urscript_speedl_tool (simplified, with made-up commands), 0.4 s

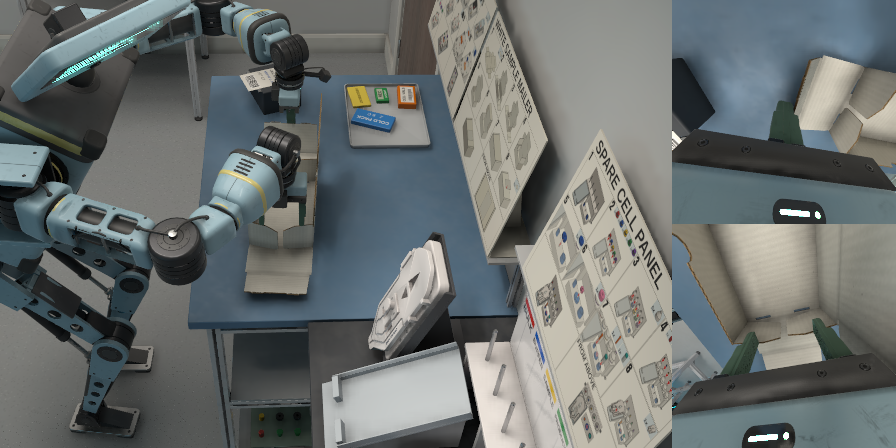R -81 1230 1213, 1 100 1, 100 -1 -1, 76. L -74 1232 1555, 1 100 1, -3 1 -100, 0. Base. Camera 1318, 2 72 70, 100 -3 0

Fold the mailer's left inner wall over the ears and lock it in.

right: speedl(in_tool([0.000, 0.000, 0.000, 0.00, 0.00, 0.00]), a=5)
right: rq_move(77)
left: speedl(in_tool([0.000, 0.133, -0.070, 0.00, 0.00, 0.00]), a=5)
left: rq_move(255)
set_base([0.000, 0.000, 0.000])
